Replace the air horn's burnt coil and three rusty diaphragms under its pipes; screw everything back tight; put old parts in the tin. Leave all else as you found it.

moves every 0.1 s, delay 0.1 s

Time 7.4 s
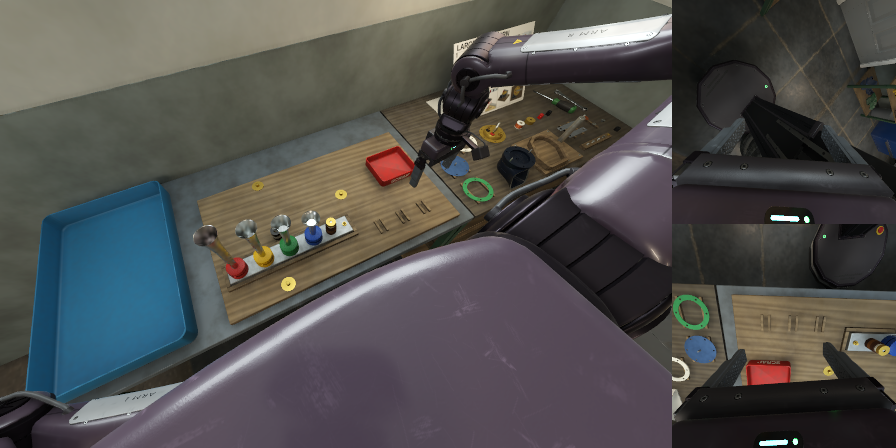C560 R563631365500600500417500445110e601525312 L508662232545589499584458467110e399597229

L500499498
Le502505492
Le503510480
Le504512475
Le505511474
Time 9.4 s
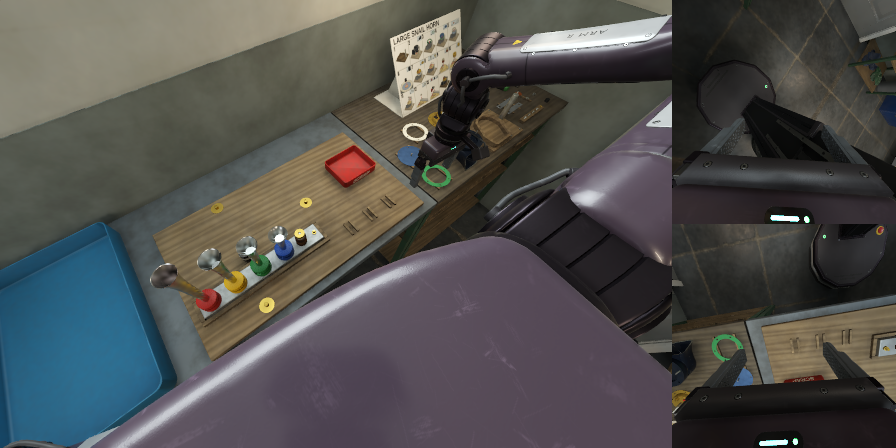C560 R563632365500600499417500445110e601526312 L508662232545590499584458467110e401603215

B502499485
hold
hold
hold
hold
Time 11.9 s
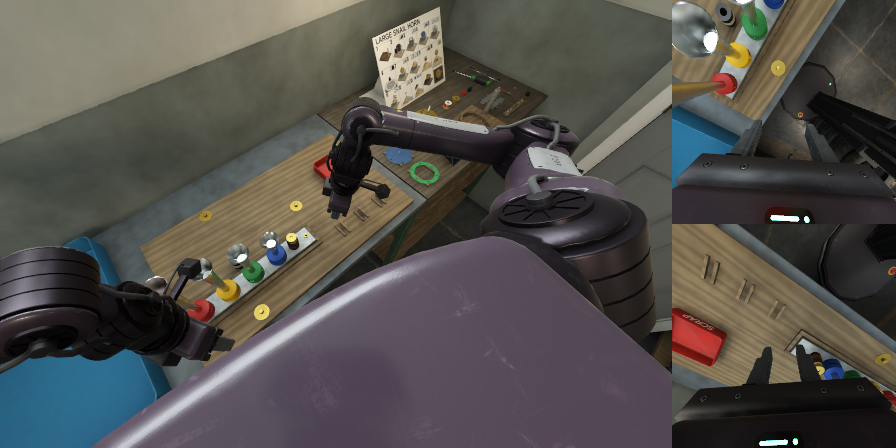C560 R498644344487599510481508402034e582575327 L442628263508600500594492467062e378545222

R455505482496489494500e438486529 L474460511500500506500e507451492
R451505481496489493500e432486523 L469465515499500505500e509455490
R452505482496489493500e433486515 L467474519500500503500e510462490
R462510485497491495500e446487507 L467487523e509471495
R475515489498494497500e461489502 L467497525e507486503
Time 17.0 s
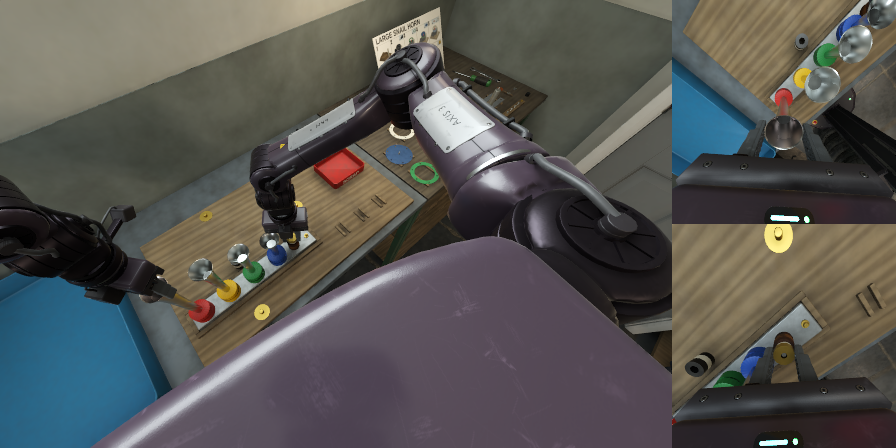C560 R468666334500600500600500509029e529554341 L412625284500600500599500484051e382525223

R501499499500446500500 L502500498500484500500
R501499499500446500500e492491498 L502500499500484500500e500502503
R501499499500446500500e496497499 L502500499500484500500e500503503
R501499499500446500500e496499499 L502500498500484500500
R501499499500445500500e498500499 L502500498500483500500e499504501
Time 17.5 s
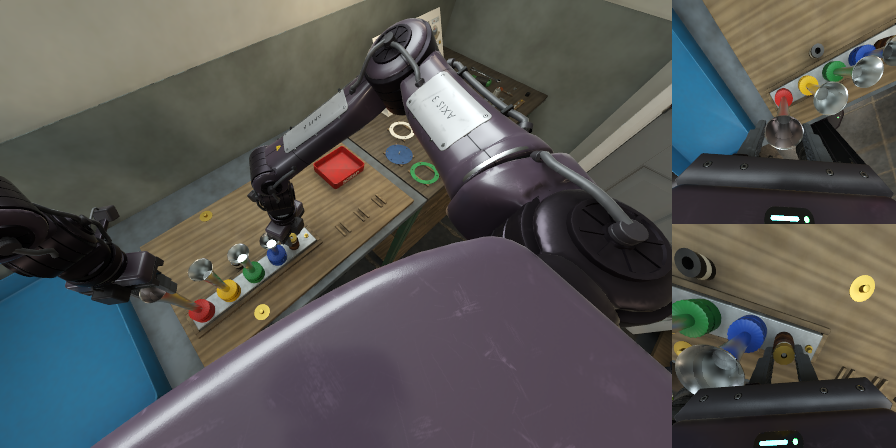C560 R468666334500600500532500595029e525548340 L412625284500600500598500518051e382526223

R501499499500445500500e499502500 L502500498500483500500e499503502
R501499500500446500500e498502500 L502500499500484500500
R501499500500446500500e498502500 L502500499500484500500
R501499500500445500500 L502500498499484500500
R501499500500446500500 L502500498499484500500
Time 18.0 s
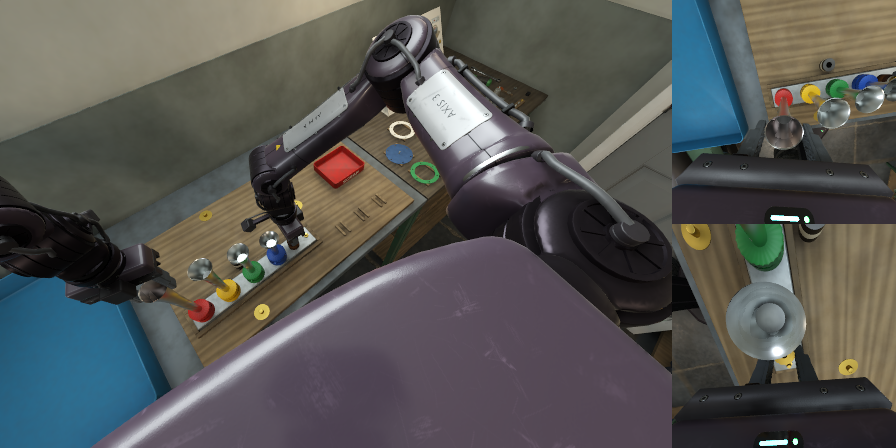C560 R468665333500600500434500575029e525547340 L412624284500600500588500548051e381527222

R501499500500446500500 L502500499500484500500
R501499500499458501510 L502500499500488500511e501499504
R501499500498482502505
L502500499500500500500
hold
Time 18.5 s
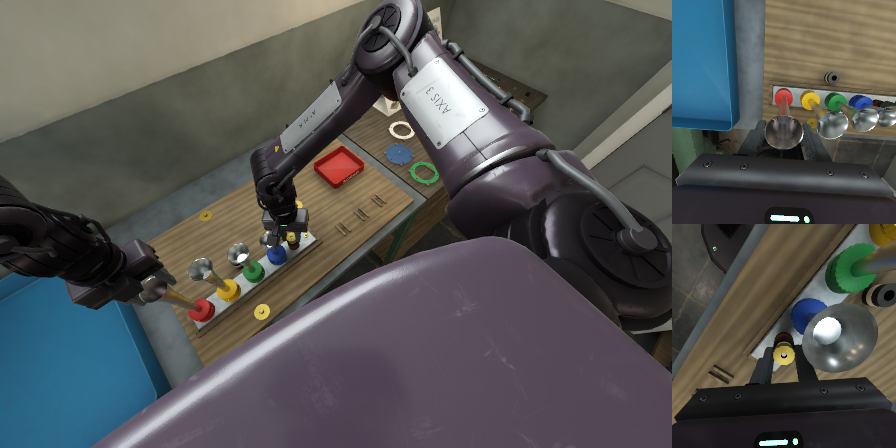C560 R468665334499600498400499506029e522542339 L412624284500600500575500566051e381528223

hold
R501499499500500501500
L501499499
hold
hold
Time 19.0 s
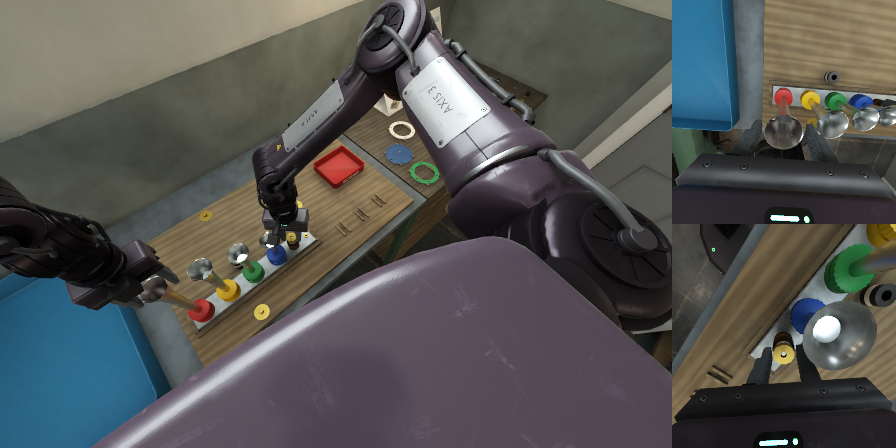C560 R468665334498600498400498506034e522542339 L412625284501600500575500566062e381528222

R501500499499524500500 L501499499500519501500
R501500499499547499500 L501499499500538501500
R502500500499553499500 L502499500500543500500
R502499499499554499500 L502499500500543500500e503492504
R502499499499554499500 L501499499500543500500
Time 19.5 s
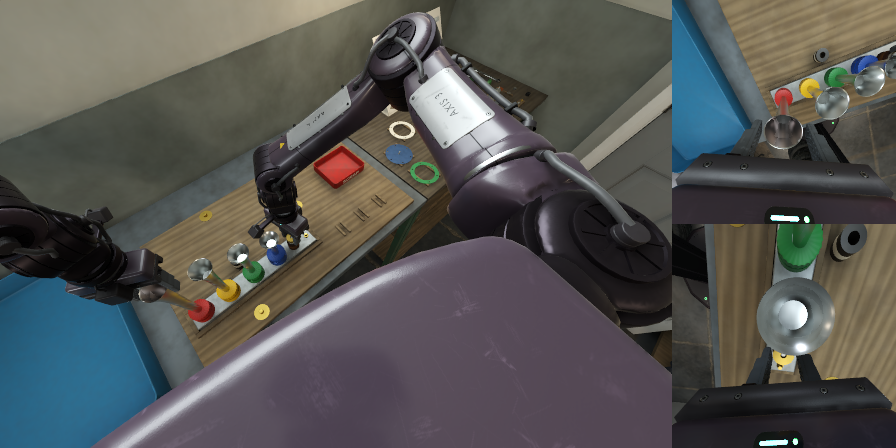C560 R468665334498600498419499558034e526547340 L412624284500600500597500526062e381527223

R501500499499554499500 L501499499500544500500
R501500499499554499500 L501500499500544500500e503493504
R501499500499554499500 L501500499500544500500
R501499500499554499500 L501499499500544500500
R501500499499554499500 L501499499500543500500
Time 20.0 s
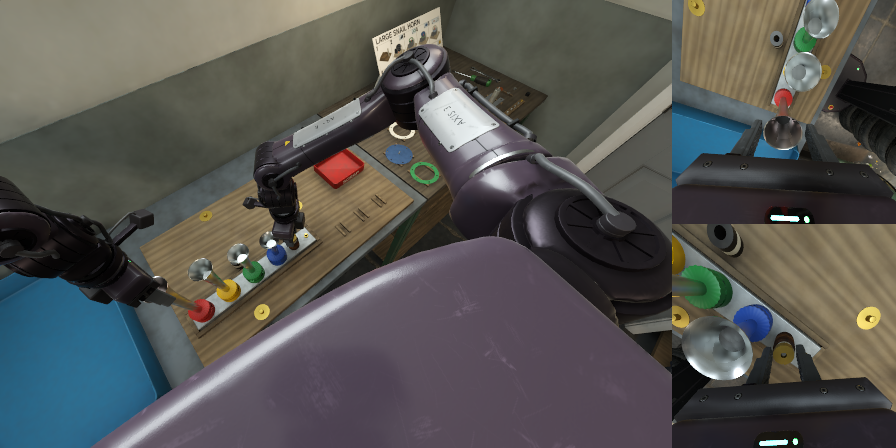C560 R468665334498600498520502598034e532556341 L412625284500600500579500438062e383523224

R501500499499554499500 L501499499500543500500e500501502
R501499499499554499500 L501499499500544500500
R500499499499554499500 L500500499501544500500
R501500499499554499500 L501500500501544500500e500501502
R501500499499554499500 L501499499500544501500e499504503
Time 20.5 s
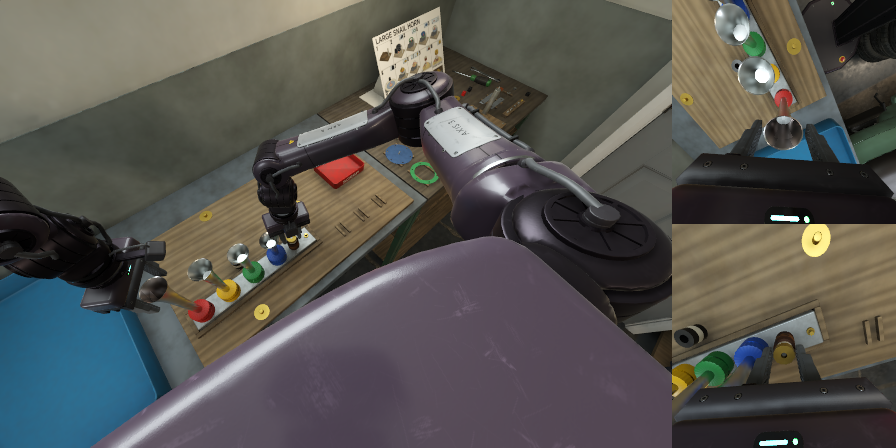C560 R468665333498600498591503542034e536564340 L412625284500600500515500401062e383522224

R501499499499554499500 L501499499500543501500
R501499499499554499500e502511497 L501499499500543500500
R501500500499554499500 L501499499500544500500e500502501
R501499500499554499500 L501499499500544500500
R501499499499554499500 L501500499500543500460
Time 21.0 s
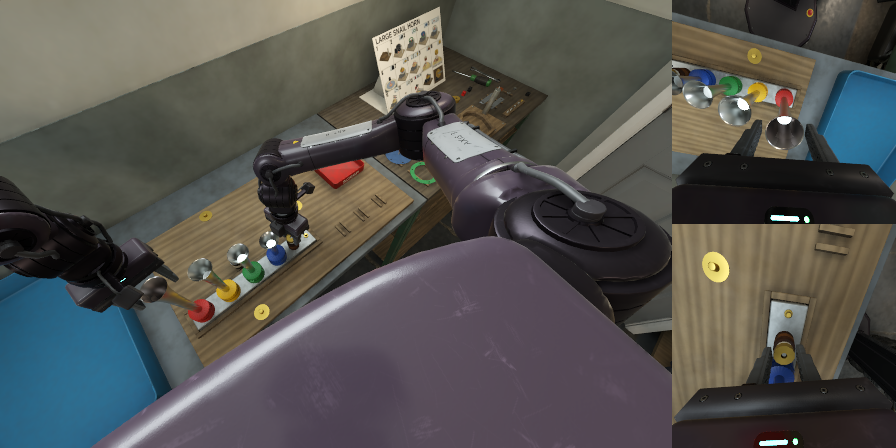C560 R468665334498600498582501442034e538571339 L412625284500600500436500423062e383522224

R500499498498554499500e499504498 L501500499500544500460
R501500499499550499466e496497500 L501499499500541500460e499503501
R501499499501530498500 L501499500500524500460
R500499499502505498500e489492502 L502499500500503499490
R501499500502478499500 L502499500501481499490
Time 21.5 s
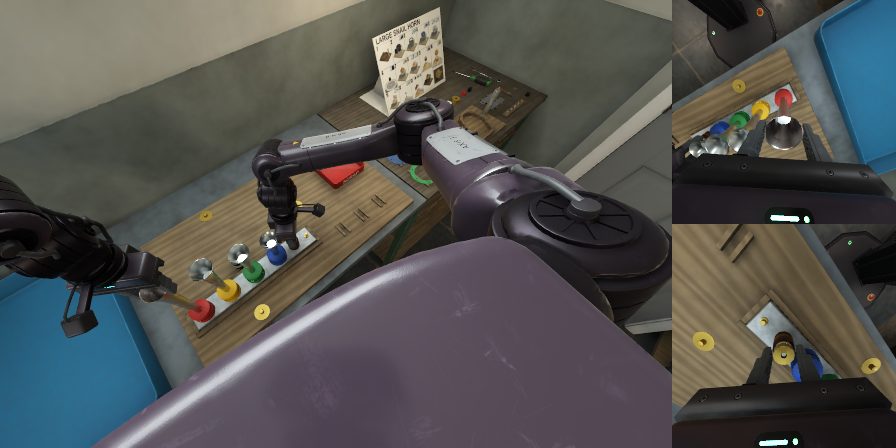C560 R468665333499600499507499400034e539573338 L412625284499600500401499484051e383523224

R501499500501457500500e491487503 L502499500501464500490
R501500499500449500500 L502499500500457500500
R501499500500448500500 L502499500500456499500
R502499499500448500500 L502499500500456500500
R502499500500448500500 L502499500500456500500
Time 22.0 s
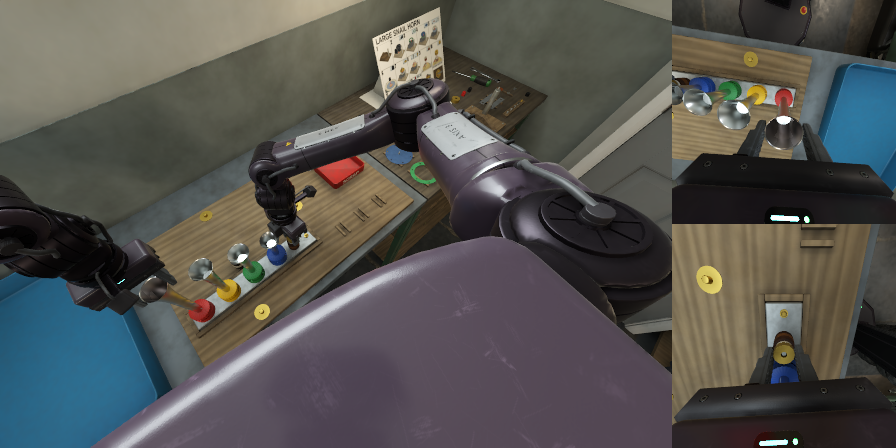C560 R468666334500600500579500439029e535566340 L412625284500600500435500424051e381526223

R501499500500448500500 L501499499500456500500e499505501
R501499500500448500500 L501499499500456500500
R501499500500448500500 L501499499500456500500
R501499500500448500500 L501499499500457500500
R501499500500448500500 L501499499500456500500e499505501
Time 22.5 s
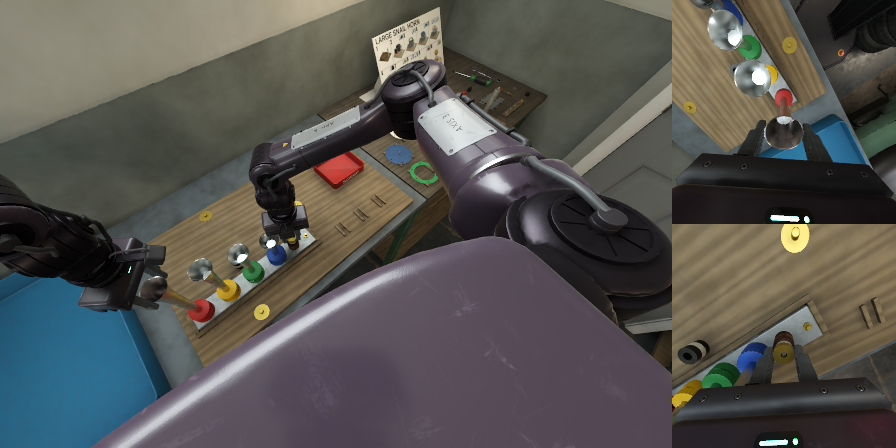C560 R468666333500600500594500534029e532560341 L412625284500600500514500401051e380530223

R501499500500448500500 L501499499500456500500e501497502
R501499500500447500500 L501499499500456500500e502493502
R501499500500447500500 L501499499500456500500
R500499500500448500500e487484498 L502499499500457500500
R500499500500448500500 L502499498500457500500e500502502
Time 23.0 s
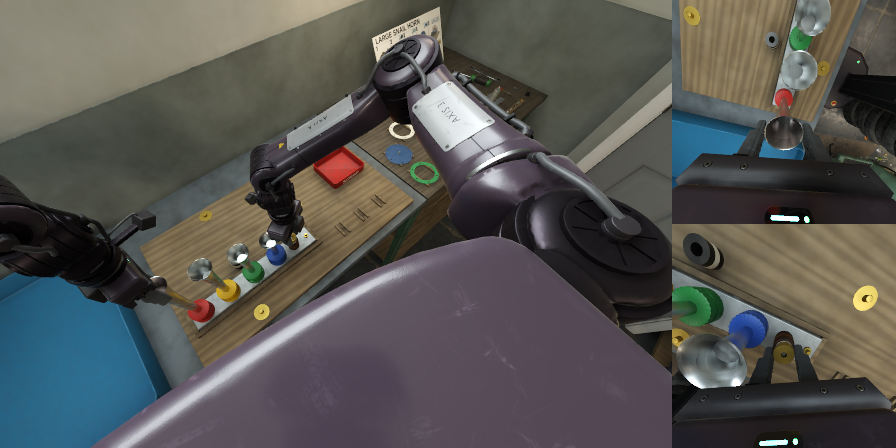C560 R468665333500600500531500595029e528553341 L412624284500600500579500438051e380530222

R500499500500448500500 L502499498500456500500e502495503
R500499499500448500500e495496499 L502499498500456500500e502496503
R500499499500448500500e500503500 L502499498500456500500e501499502
R500499499500448500500e500503500 L502499498499456500500e500500502
R500499499500447500500 L502499498499457500500e499508503
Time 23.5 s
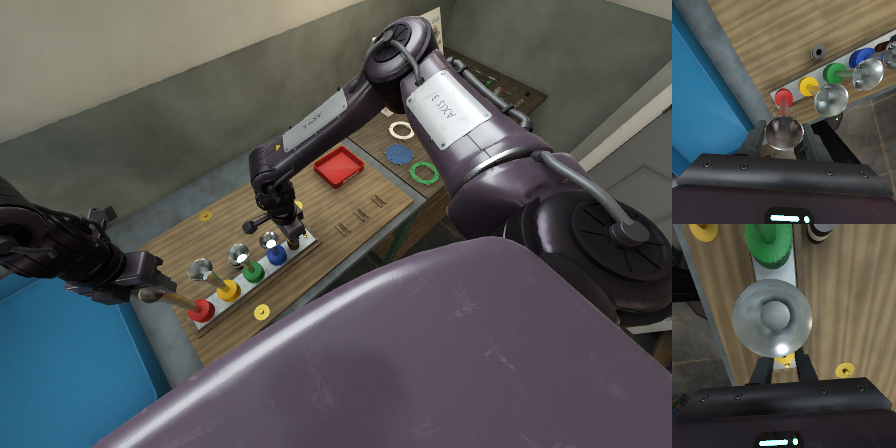C560 R468665333500600500429500570029e525548340 L412624284500600500597500526051e380529222

R501499499499451501510 L502499498500460500511
R501499499499471502505 L502499498500476500500
R501499499498492502500
hold
R501499499 L502499500
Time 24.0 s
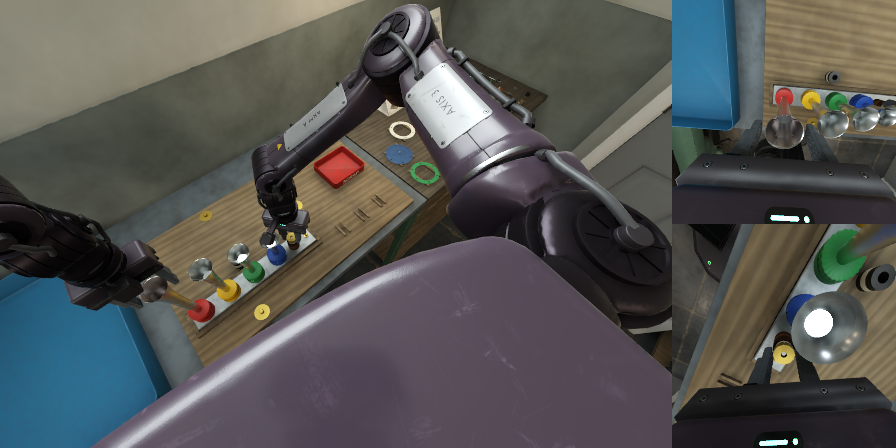C560 R468665334498600498402499522038e524545340 L412624284500600500575500566062e380532222

R501499499500500501500
hold
hold
hold
hold
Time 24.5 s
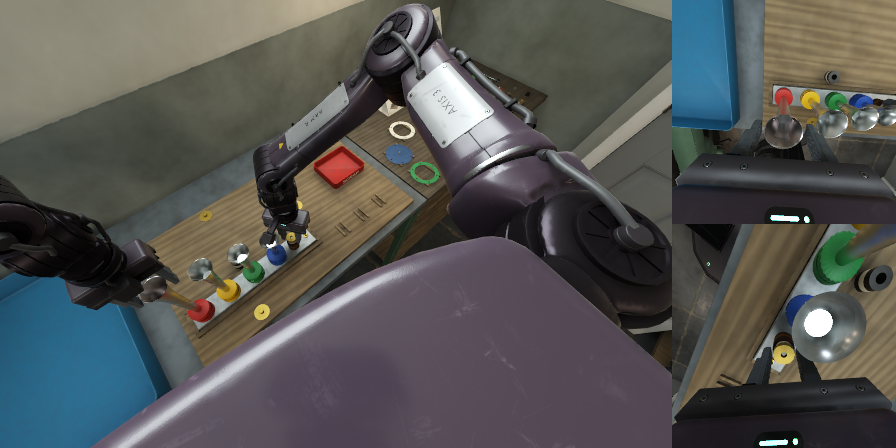C560 R468665334498600498402498522034e525545340 L412624284501600500575500566062e380532222

hold
R501500499500523499500 L501499499500519500500
R501500499499547499500 L501499499500538500500e502495504
R501500499499554499500 L501500499500543500500
R501499500499554499500 L502500499500544500500
R501499500499554499500 L502499500501544500500e503493504
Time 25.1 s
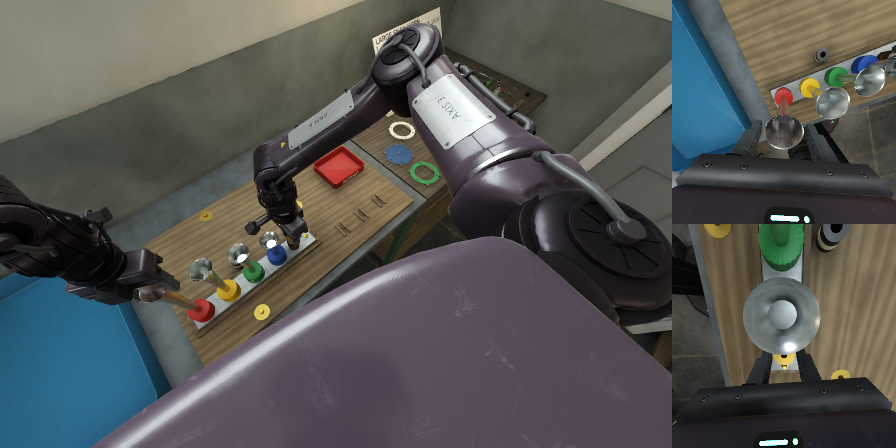C560 R468665333498600498437500578034e528550341 L412625284500600499598500518062e380530222

R501499499499554499500 L501499499501543500500
R501500499499554499500 L501499499500544500500
R501500499499554499500 L501499499500544501500
R501499499499554499500 L501499499500543501500e503493504
R501499499499554499500 L501499499500543500500
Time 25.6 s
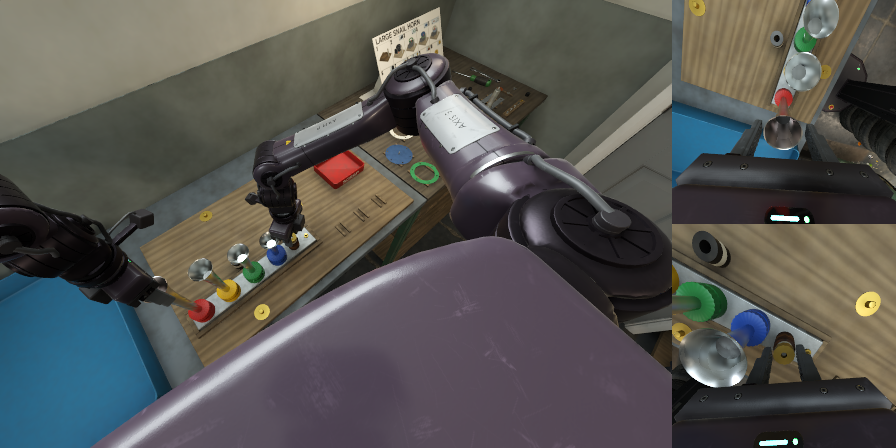C560 R468665333498600498535503593034e533558341 L412625284500600500579500438062e381528223

R501500500499554499500e504511498 L501499500500544500500e503493503
R501500499499554499500 L501500499500544500500
R501499499499554499500 L501500499500544500500
R501499499499554499500 L501499499500544500500e503493503
R501499499499554499500 L501499499500543500500
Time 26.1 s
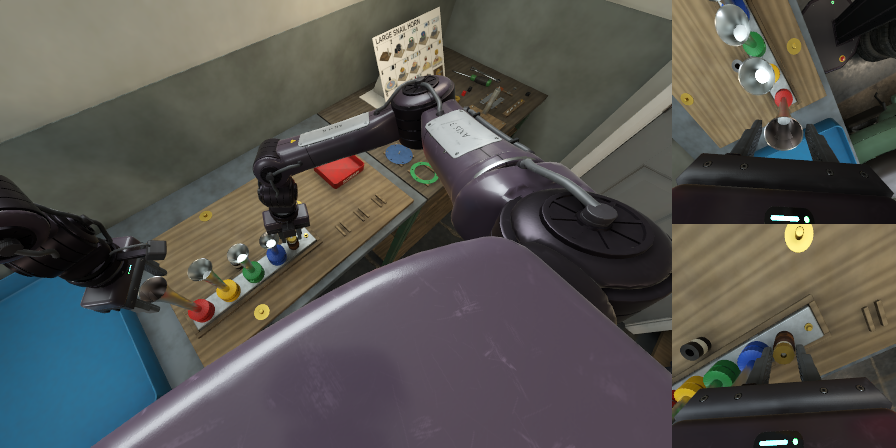C560 R468665334498600498599503516034e537565340 L412624284500600500506500400062e382524224

R501500499499554499500 L501499500500543500500
R501500499499554499500 L500499499500544500500e499502501
R501499499499554499500 L500499499501544500500
R500499500499554499500e499508497 L501500499501543500500
R501500499498554499500e497502499 L501500499500544500460
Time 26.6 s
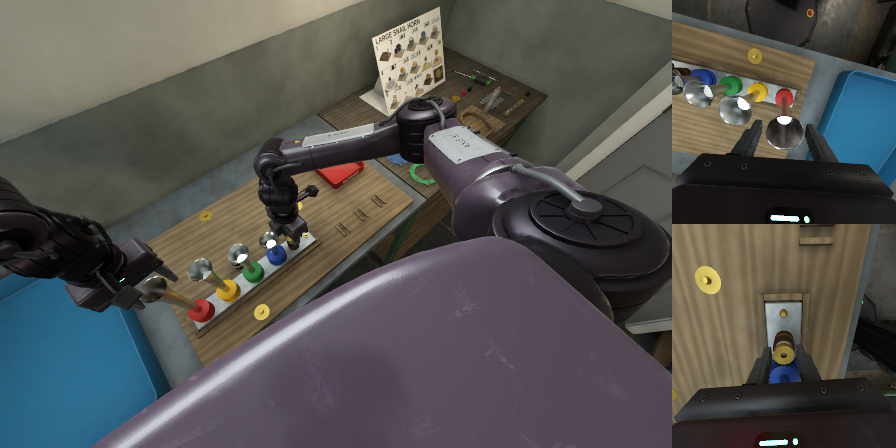C560 R468665333497600498572501430034e539572338 L412624284500600500436500423062e383522223

R501499499498554499500e497501500 L501499499500544500460e501499503
R501499500499550499466e496497501 L501499499500540500460
R501500499501530498500 L501499499500524500500e499504502
R500499499502505498500 L501499499500504500460
R501499499502478499500 L502499499500481500490
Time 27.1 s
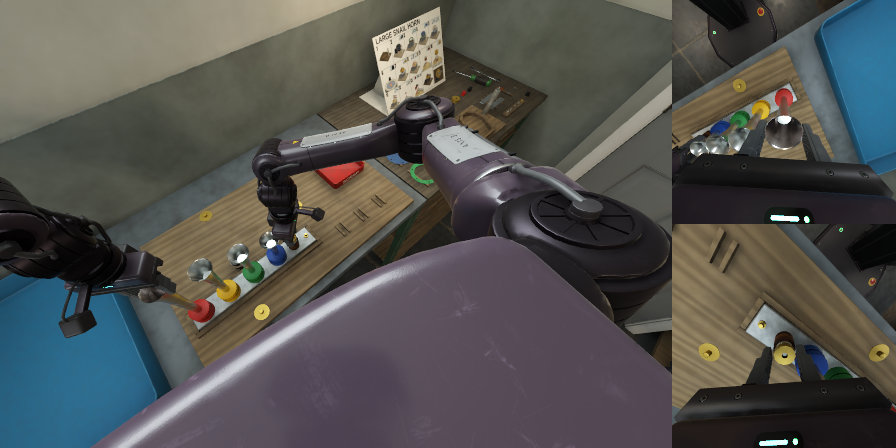C560 R468665333499600499492499400034e539572338 L412625284500600500401500484049e383522224

R502499499501458499500 L502499499500464500490
R502499499500449500500e491488503 L502499499500457500490
R501499499500447500500 L502499499500456500500
R501499499500448500500 L502499499500456500500e498505500
R501499499500448500500 L502499499500456500500
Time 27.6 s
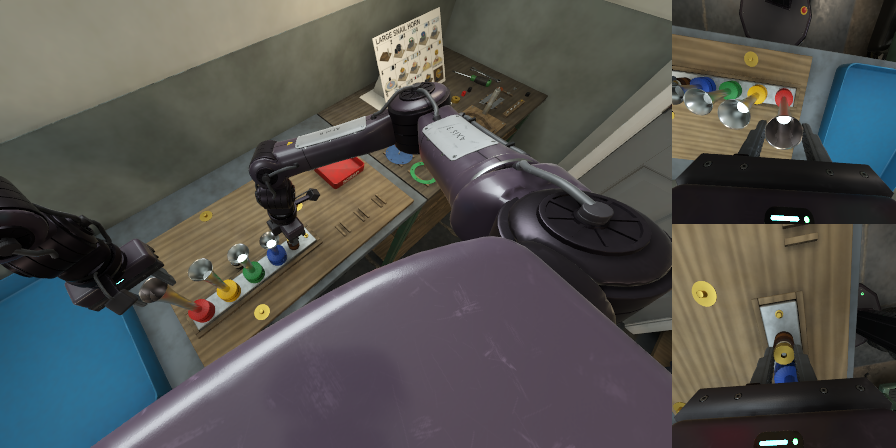C560 R468665333500600500568500427027e536567339 L412624284500600500435500424049e382525223

R501499499500448500500 L502499499500456500500
R501499499500447500500e492486502 L502499499500456500500
R501499499500447500500 L502499499500457500500e500504503
R501499499500448500500 L502499499500457500500
R501499499500448500500 L502499499500456500500
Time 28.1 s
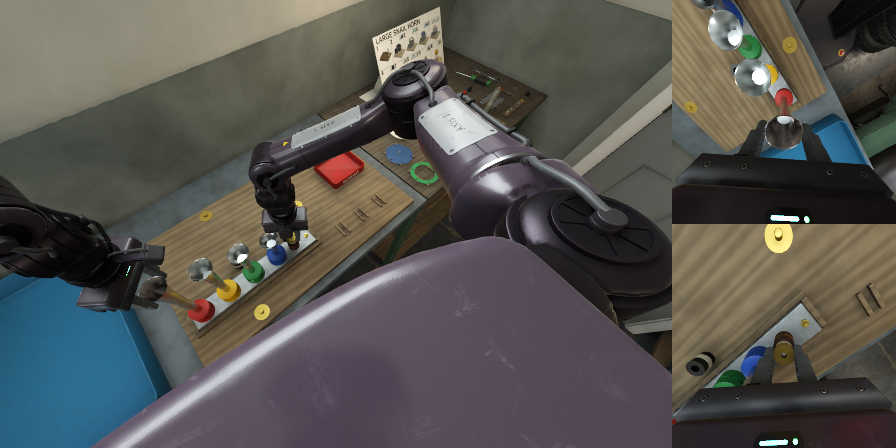C560 R468665333500600500598500519027e533560341 L412624284500600500514500401049e381528222

R501499499500448500500 L502499499500456500500
R501499499500448500500 L502499499500456500500e501500503
R501499499500448500500e489484499 L502499499500456500500e502493503
R501499499500448500500 L502499499500457500500
R501499499500447500500 L502499499500457500500e500503503
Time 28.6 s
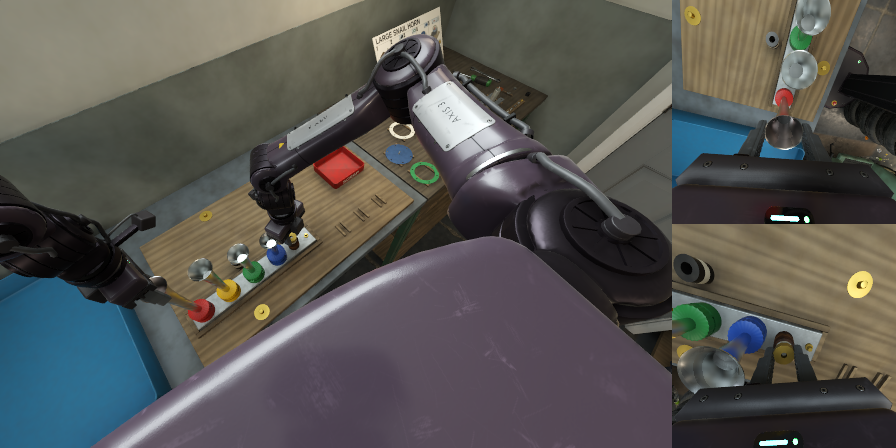C560 R468665333500600500546500589027e529553341 L412624284500600500578500438049e380529222

R501499499500447500500 L502499499500456500500
R501499499500448500500e493494498 L502499499500456500500e501499503
R501499499500448500500e498501499 L502499499500456500500e502495503
R501499499500448500500e496501500 L502499499500456500500
R501499499500448500500e497501499 L502499499500456500500
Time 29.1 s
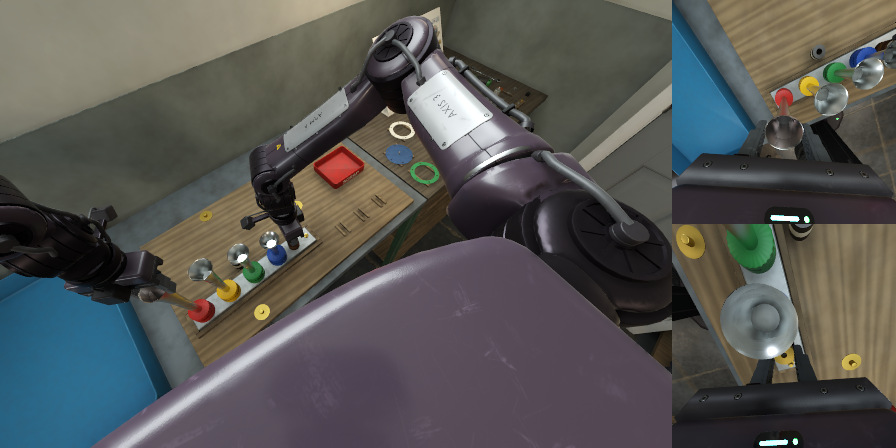C560 R468665333500600500441500580027e525548340 L412624284500600500597500526049e380529222

R501499499500452500510 L502499499500460500513
R501499499499471501507 L502499499500476500500
R501499499498491502500 L502499499500493500500
hold
hold
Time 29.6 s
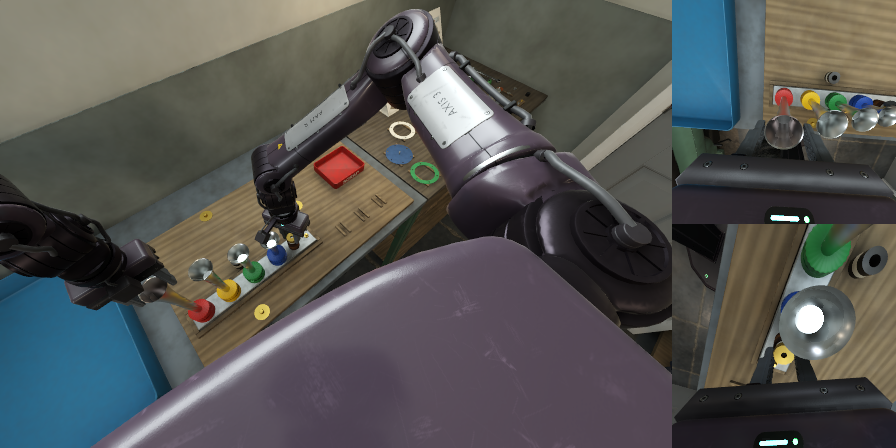C560 R468665333499600499407499537027e525546340 L412624284500600500575500566053e380531222

R501499500
R501499500
hold
hold
hold
R501499499499523500500 L501499499500519500500e502496503
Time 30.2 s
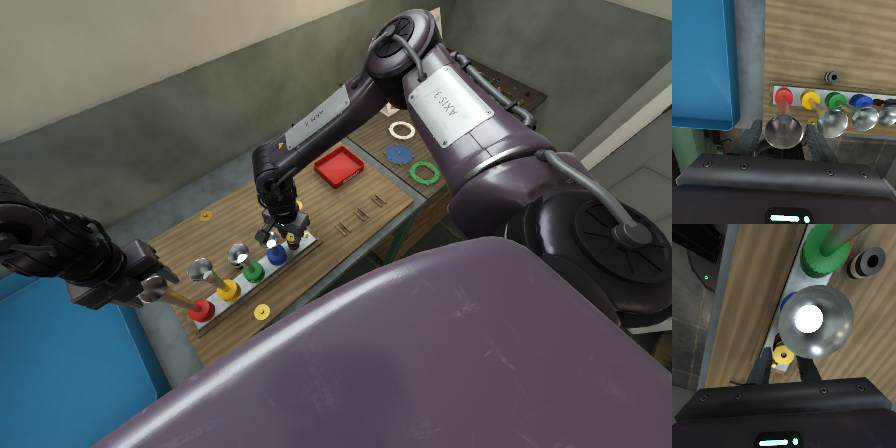C560 R468665333498600498407499537034e526546340 L412624284500600500575500566062e380531222

R501499499499547500500 L501499499500538500500
R502500500499554499500 L502499500500543500500
R502500500499554499500 L502500499500543500500e502494504
R501500499499554499500 L501499499500544500500
R500499499499554499500 L501499499500544500500
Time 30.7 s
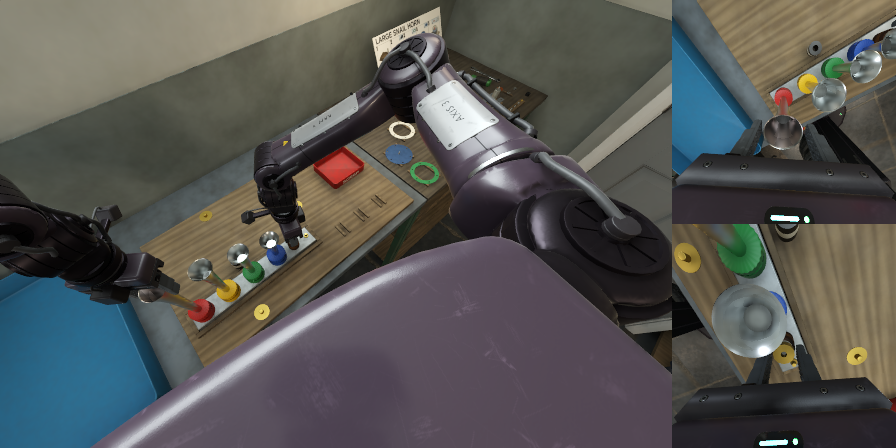C560 R468665334498600498459501591034e530553341 L412624284500600500599500510062e380529222

R501499499499554499500 L501500499500544500500e503494504
R501500499499554499500 L501499499500544500500
R501500499499554499500 L501499499500543500500
R501499500499554499500 L501499499500543500500e503493503
R501499500499554499500 L500499500501544500500
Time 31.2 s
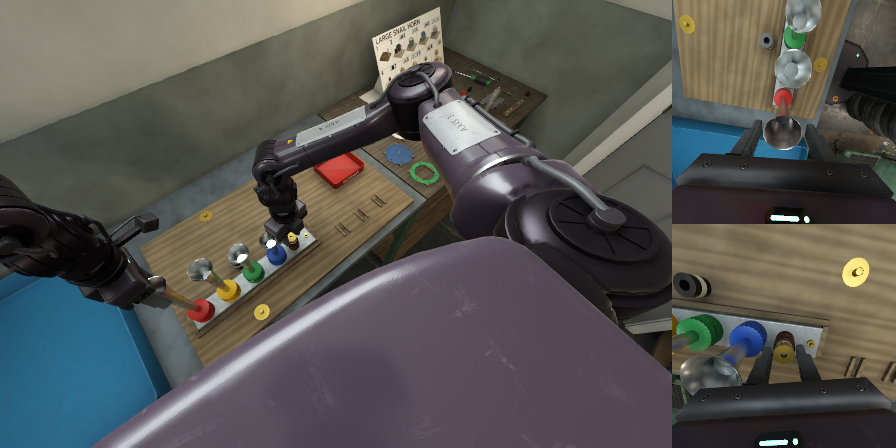C560 R468665333498600498567503575034e535561341 L412624284500600499568500426062e382525223

R501499499499554499500 L501499500501544500500
R501500499499554499500 L501499499500543500500e503493504
R501500499499554499500 L501499499500544500500
R501500499499554499500 L501500499500544500500e500500502
R501499499499554499500 L501500499500544500500
